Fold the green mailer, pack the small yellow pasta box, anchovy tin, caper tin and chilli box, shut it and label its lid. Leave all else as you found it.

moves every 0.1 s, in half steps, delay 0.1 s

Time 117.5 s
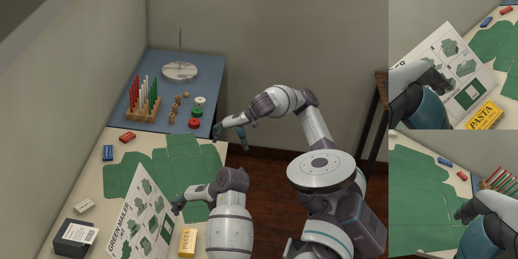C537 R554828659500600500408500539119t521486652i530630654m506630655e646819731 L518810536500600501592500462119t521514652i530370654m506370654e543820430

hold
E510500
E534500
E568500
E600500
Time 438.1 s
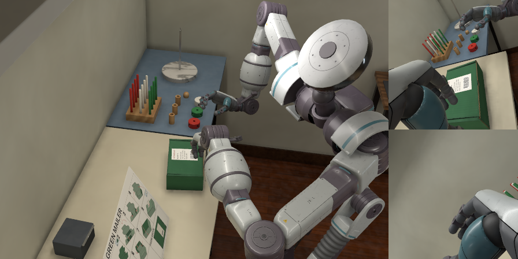C537 R534810699455495411417465544043t521526653i530590654m506590654e598722762 L524809609498600507539507408043t522474654i530410655m506410654e565775473

hold
hold
L498500499
hold
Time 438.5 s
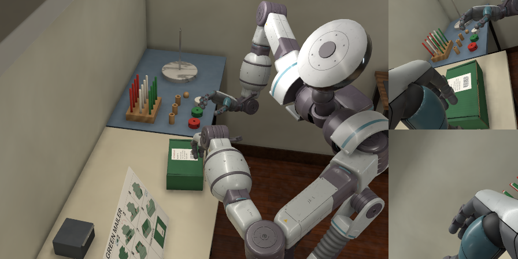C537 R534810699455495411417465544043t521526653i530590654m506590654e598722762 L524809610498600507539507408043t522474654i530410655m506410654e564774474

hold
hold
hold
hold
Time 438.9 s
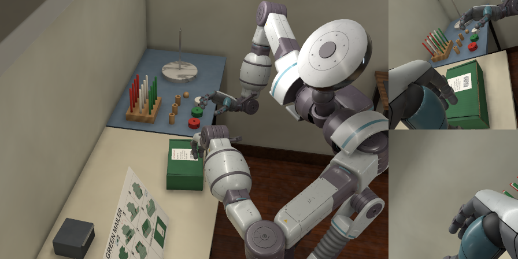C537 R534810699455495411417465544043t521526653i530590654m506590654e598722762 L523809610498600507539507408043t522474654i530410655m506410654e564774474

hold
hold
hold
hold
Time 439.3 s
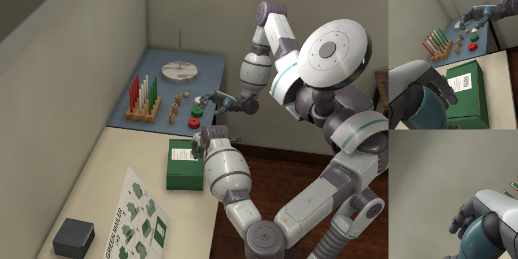C537 R534810699455495411417465544043t521526653i530590654m506590654e598722762 L523809610498600507539507408043t522474654i530410655m506410654e564774474

done
